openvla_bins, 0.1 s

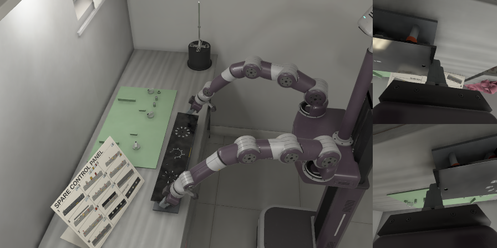R 14 -63 2098, -48 53 70, -21 71 -67, 0. L -102 358 1670, -50 58 65, -17 66 -73, 0. Base. Camera 2309, -3 -72 -69

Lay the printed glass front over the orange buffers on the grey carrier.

127 126 127 128 128 128 0 128 127 127 128 128 128 0 128 128 128
